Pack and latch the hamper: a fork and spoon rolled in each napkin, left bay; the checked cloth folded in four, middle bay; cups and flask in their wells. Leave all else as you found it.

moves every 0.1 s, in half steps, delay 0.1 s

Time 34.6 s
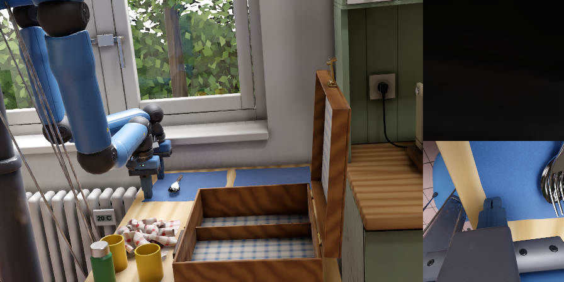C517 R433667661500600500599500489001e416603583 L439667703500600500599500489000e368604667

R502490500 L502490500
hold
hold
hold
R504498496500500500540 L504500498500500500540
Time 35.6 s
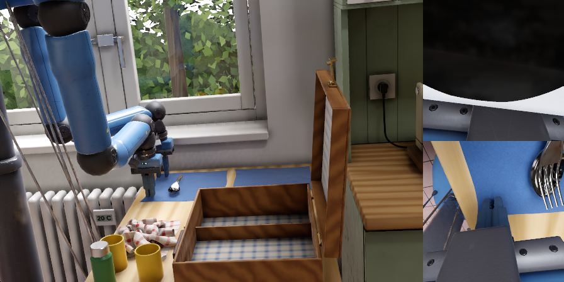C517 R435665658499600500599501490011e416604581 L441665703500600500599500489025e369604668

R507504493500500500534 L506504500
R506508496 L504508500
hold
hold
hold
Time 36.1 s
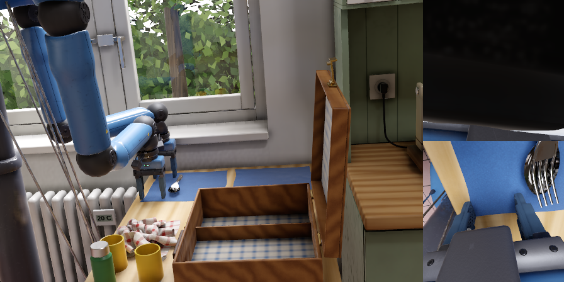C517 R437666656499600500600501490060e416604579 L443666702500600500599500489060e371604668

R498502500 L500502500
L500504500
R500502500 L500504500
R500502500 L500506500
R500504500
hold
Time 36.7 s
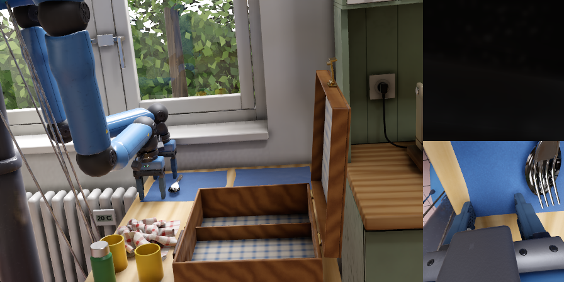C517 R437666656499600500600501490060e416604579 L443667702500600500599500489060e371604668

R500502500 L500504500
R500502500
R500504500
hold
hold
R500504500500500500494 L500506500500500500494
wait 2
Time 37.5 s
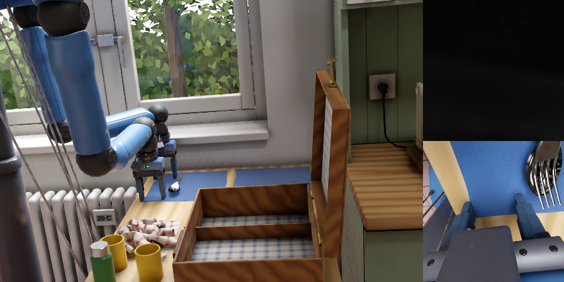C517 R437667656500600500600500490060e416604579 L443667702500600500599500489060e371604668

L500504500
hold
hold
R500506500
hold
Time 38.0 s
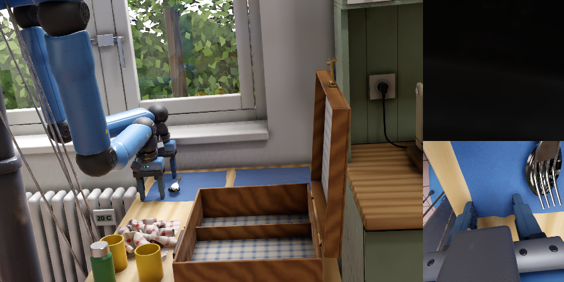C517 R437667656500600500600500490054e416604579 L443667702500600500599500489054e371604668

hold
R500504500500500500495 L500506500500500500495
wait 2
L498504500
R500506500
hold
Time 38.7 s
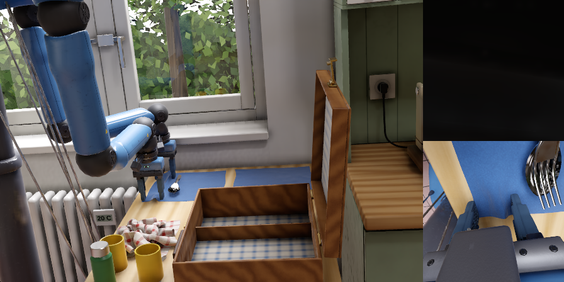C517 R437667657500600500600500490049e416604579 L443667702500600500599500489049e371604668

L500506500
hold
hold
R502506500498500502495 L500506500500500500495
hold
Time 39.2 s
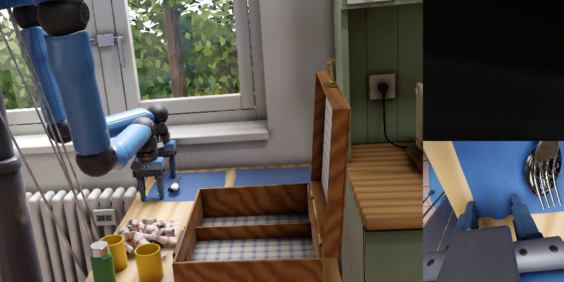C517 R436667657500600500600500490049e416604579 L443667702500600500599500489049e371604668

R500504500500500500500 L500504500
hold
R500506500 L500506500
hold
hold
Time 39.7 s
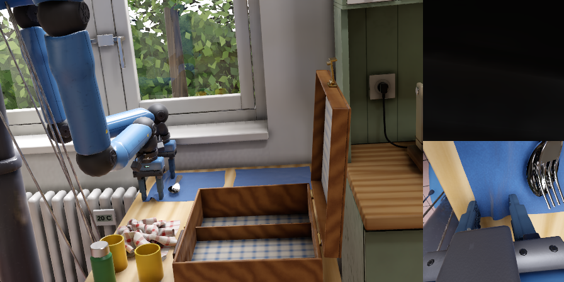C517 R437667657500600500600500490044e416604580 L443667702500600500599500489044e371604668

hold
hold
R500506500500500500495 L500506500498500500495
hold
hold
hold
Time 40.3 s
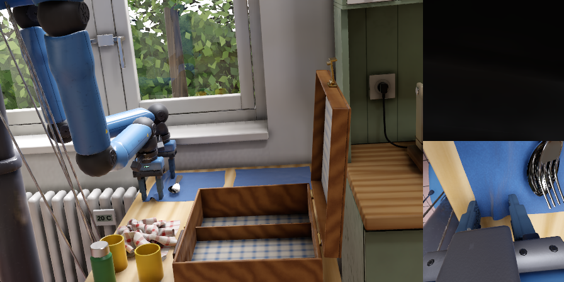C517 R436667657500600500600500490040e416604580 L443667702500600500599500489044e371604668

hold
hold
hold
hold
R502504500500500502494 L498506500500500500495
R502506500
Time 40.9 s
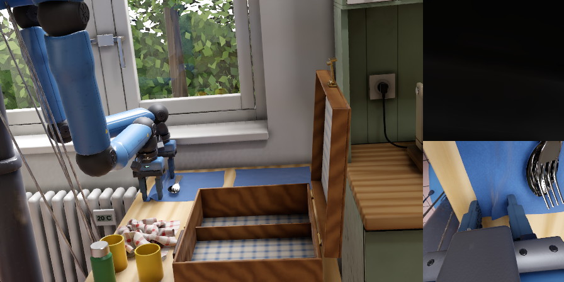C517 R436667657500600500600500490040e416604580 L443667702500600500599500489035e371604668

hold
hold
hold
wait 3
R498506498500500500495 L500506500500500500495
hold
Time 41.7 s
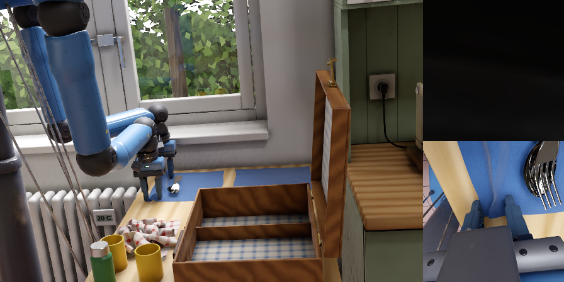C517 R437667657500600500600500490034e416604580 L443667702500600500599500489035e371604668

L500506500500500500495
hold
hold
hold
hold
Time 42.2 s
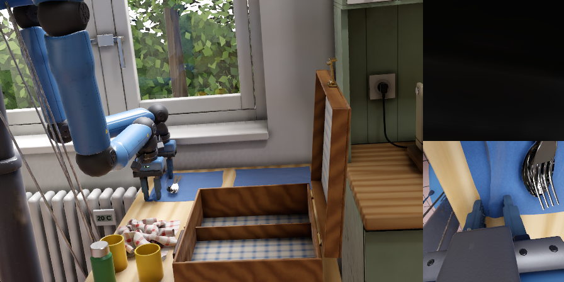C517 R437667657500600500600500490029e416604579 L443667702500600500599500489030e371604668

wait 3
R500506500498500502490 L498504500500500500490
R500506500498500502490 L498504500500500500490
R500506498500500500490 L500506500500500500490
hold
hold
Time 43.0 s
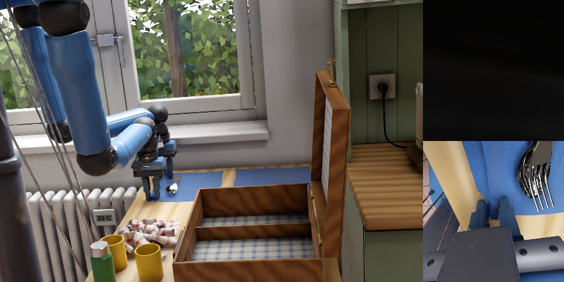C517 R437667657500600500600500490019e416604580 L443667702500600500599500489028e371604668

L500504500
hold
R500504498500500502503
hold
L500504500500500500503
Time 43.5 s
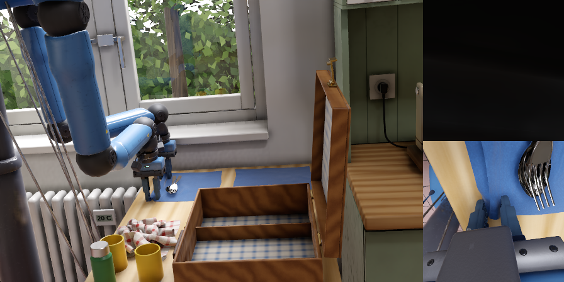C517 R437667657500600500600500490022e416604579 L443667702500600500599500489020e371604668

hold
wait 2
L498504500500500500497
hold
hold
R500506500498500500490 L500504500500500500490
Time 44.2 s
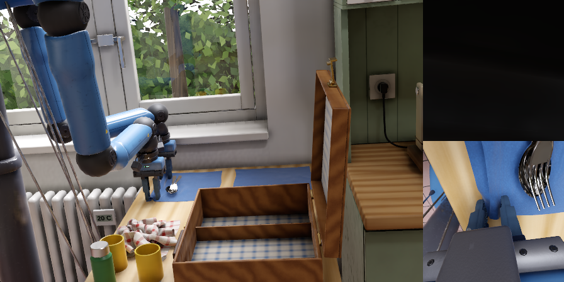C517 R437667657500600500600500490022e416604579 L443667702500600500599500489022e371604668

R500506500498500500490
R500504498500500500490 L500506500
hold
R500506500
L500504500
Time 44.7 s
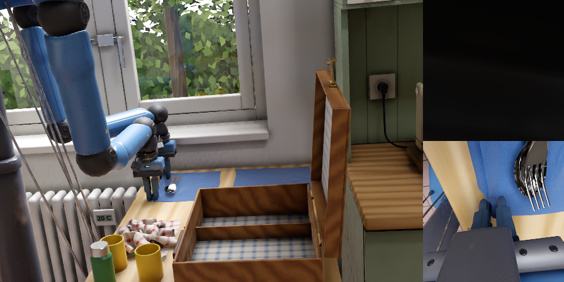C517 R437667657500600500600500490013e416604579 L443667702500600500599500489012e371604668

hold
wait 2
R500506500500500500494 L500504500500500500494
R500506500500500500494 L500504500500500500494
R500504498500500502495 L500504500500500500494
hold
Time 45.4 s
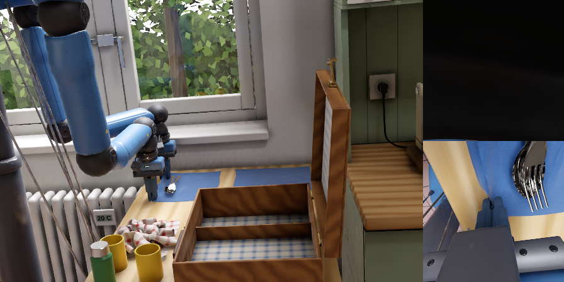C517 R437667657500600500600500490004e416604580 L443667702500600500599500489012e371604668

R500506498
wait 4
R500504498
hold
R500506498
hold
hold
hold
R500504498
hold
R500506498
hold
hold
hold
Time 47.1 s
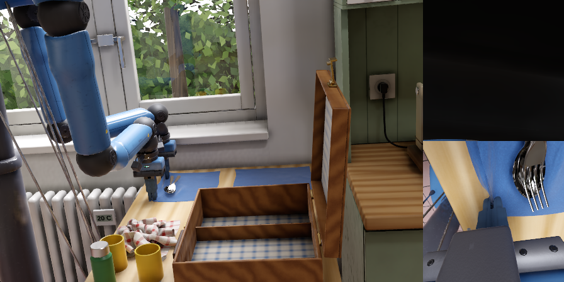C517 R437667657499600500600501490002e416604580 L443667702500600500599500489004e371604668

R500504498
hold
R500506498
hold
hold
hold
R500504498
hold
R500506498
hold
hold
hold
R500504498
hold
R500506498
hold
hold
hold
R500504498
hold
R500506498
hold
hold
hold
R500504498
hold
R500506498
hold
hold
hold
R500504498
hold
hold
R500506498
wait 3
R500504498
R500500498 L498500500500498502500
R500494498498502502500 L500496500500498504500
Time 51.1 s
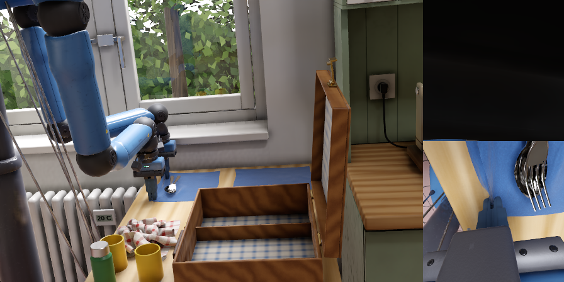C517 R437667657499600500600501490002e416604580 L443667702500600500599500489004e371604668

R502486500499502506500 L502488502500500506495
R504478500501500508500 L502482502501500508500
R506476500501500510500 L504482500501500510500
R506478498501500512500 L508482499501500512500
R508478499501500514500 L508484499501500514500
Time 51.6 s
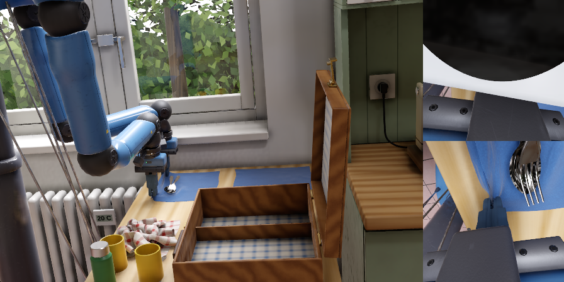C517 R437663656494600500599506489002e417604580 L443663702494600501599506490003e374604670

R510480499501500516500 L510486499501500516500
R512484499501500516500 L512488499501500516500
R514484501501500516500 L514488499501500516500
R514484501501500516500 L514490499501500516500
R514486499501500516500 L514492499501500516500
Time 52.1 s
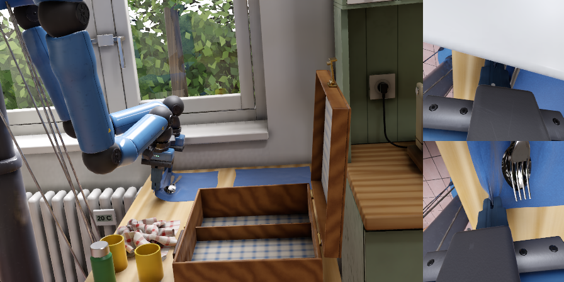C517 R440657656479598502597521490002e420603583 L446660702479598502597521490002e384602673

R516490497501500516500 L516494499501500516500
R518492499501500516500 L516494497501500516500
R518494499501500516500 L516496497501500516500
R520496498501500516500 L516500499501500516500
R520500498501500514500 L516502499501500514500
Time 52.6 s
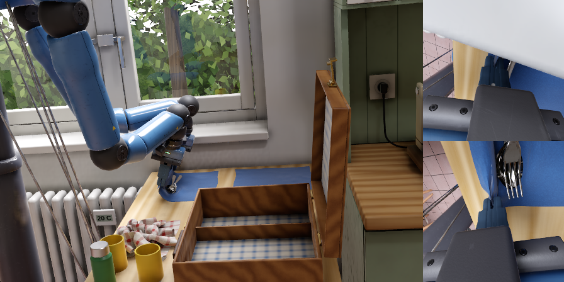C517 R445655656465593503593535490002e424602586 L451658701465593503593536491002e395599675

R520502498501500512500 L516502499501500512500
R516500499501500508500 L512502499501500508500
R510500497500502506500 L506502500500500506500
L502502500
R500500500
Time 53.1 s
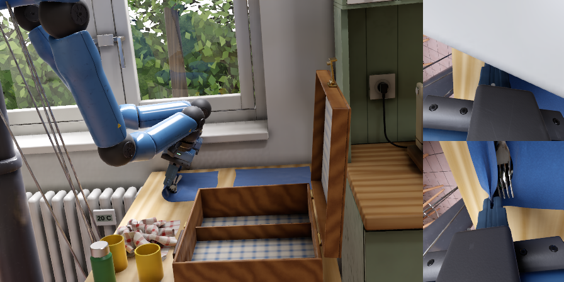C517 R450655656455589504589545490002e428601589 L454659701455589504589545491002e404595677

hold
hold
hold
R502498500 L502500498
R506498500500498502500 L506500498502500502500
R512498499 L510500497502502502500
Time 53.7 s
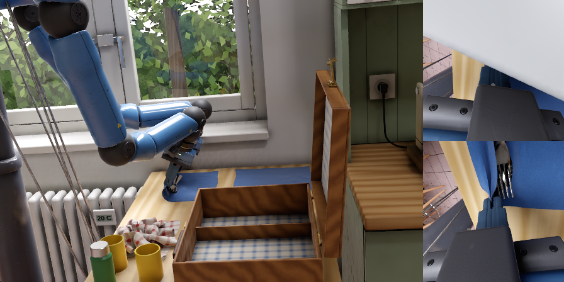C517 R450655656455589505589545490002e428601589 L454659701455589504589545491002e405595677

R514498499502500502500 L512500497500502502500
R514500499502500504500 L514502499500500502500
R514502499 L514504499500500502500
R514504499 L510506499500500502500
R512506499500500502500 L508508499500500502500
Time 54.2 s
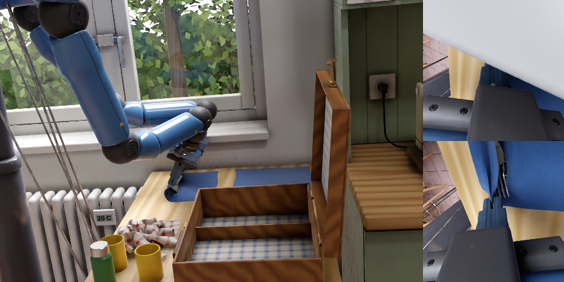C517 R453655655453588505588548491002e431600590 L458660701453588505588547491002e409592677

R508506499 L506506498
R506504498 L504504498
R502502498 L502502500
hold
hold
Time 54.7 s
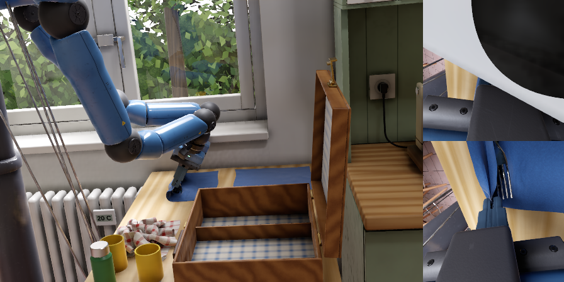C517 R456656655452588505587548491002e432600591 L459661700452588505587548491002e412591678

hold
R500500500500500500520 L500500500500500502520
hold
hold
hold
hold
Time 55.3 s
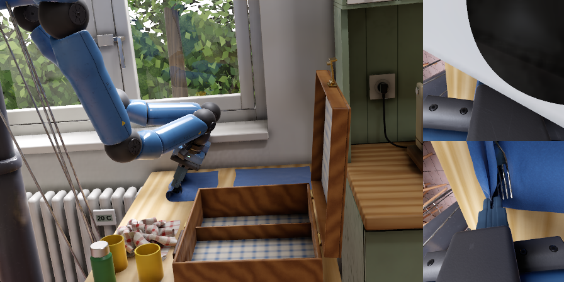C517 R456656655452588505587548491003e432600591 L459661700452587505587549491002e413590678

hold
hold
hold
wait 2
R504488500500500498500 L504488500500500496500
R510476499498500496500 L510478499500500494500
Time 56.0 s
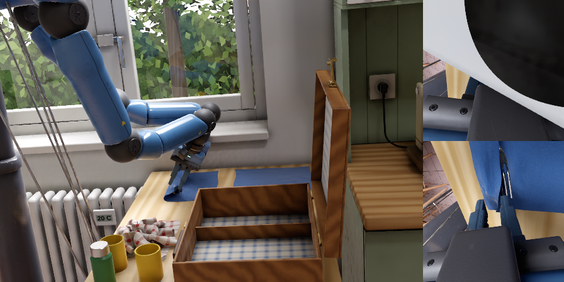C517 R456656655452588505587548491022e432600591 L459661700452587505587549491022e413590678

R520476498497500488500 L522472498499500486500
R530482498498500478500 L532472495498500478500
R532490499498500472500 L534480495498500472500
R532498501498500470500 L534490495496500470500
R532500501498500470500 L532496497496500470500
